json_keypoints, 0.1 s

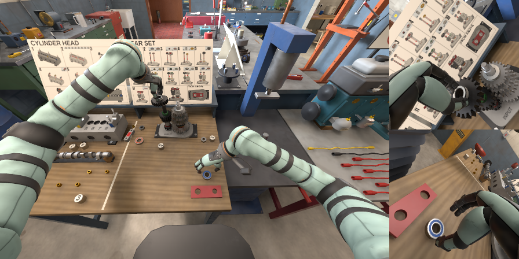R 362 -62 57, 1 1 -100, -1 100 1, 52, tips 13 7 104, 20 72 105, 6 71 105. L 601 135 239, -1 0 -100, -97 25 1, 20, tips 15 -22 104, 15 -56 106, 3 -53 105. Base. Head -1 41. Camera 142 -2 549, 66 -2 -75, -2 -100 0
{"right": {"points": [361.2, -62.3, 177.2, 362.1, -97.5, 57.0, 361.7, -25.7, 57.4], "thumb": [12.9, 7.1, 104.3], "index": [20.4, 71.8, 104.9], "middle": [5.8, 71.5, 105.3]}, "left": {"points": [601.8, 135.4, 358.9, 581.2, 140.5, 239.1, 620.3, 130.5, 238.7], "thumb": [15.5, -21.9, 104.4], "index": [14.6, -56.1, 105.7], "middle": [3.3, -53.5, 104.7]}, "base": [0.0, 0.0, 0.000], "head": [-0.022, 0.720]}

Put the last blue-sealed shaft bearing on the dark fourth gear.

{"right": {"points": [361.4, -62.3, 177.4, 362.1, -97.6, 57.2, 361.8, -25.6, 57.6], "thumb": [12.4, 7.3, 104.1], "index": [20.4, 71.6, 104.9], "middle": [5.8, 72.4, 105.5]}, "left": {"points": [615.3, 125.2, 359.9, 604.0, 127.5, 239.8, 628.6, 122.9, 240.0], "thumb": [18.4, -56.9, 88.0], "index": [16.5, -35.0, 97.7], "middle": [4.1, -38.0, 97.1]}}
